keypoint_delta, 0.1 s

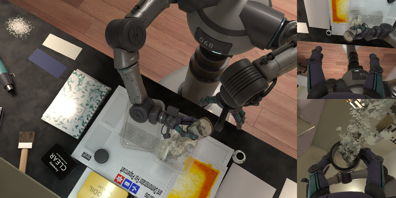R 137 826 205, 90 -14 -41, 40 64 66, 44, tips 0 -30 96, 8 24 97, -8 26 97. L 160 647 202, 0 100 0, -86 0 51, 83, tips 0 50 96, 8 -49 97, -8 -49 97. Camera 1718, 0 94 34, 100 0 0

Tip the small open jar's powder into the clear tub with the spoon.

R498504500493493501491462485t500520496i500485497m500483497 L500500500
